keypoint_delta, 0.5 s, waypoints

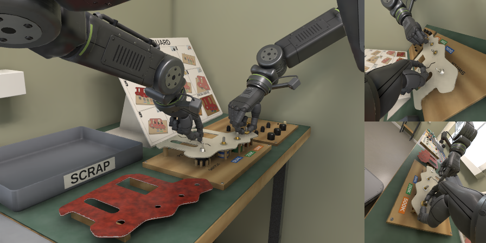R 158 244 776, -4 100 -4, -77 -5 -64, 5, tips 15 27 90, 15 53 91, 6 36 60, -8 33 54, -18 33 49. L 5 237 675, -9 99 11, -52 5 -85, 0, tips 27 -66 80, 24 -92 102, 5 -33 54, -8 -32 50, -19 -32 46. Base. Camera 273, 0 26 96, 100 -1 0

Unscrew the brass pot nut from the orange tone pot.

R497499503492499495515499490t501510495i501491497m500500497r500500498l501500498 L501511502489500487494502495t500500500i500519504m500500500r500500500l500500500 B500500500
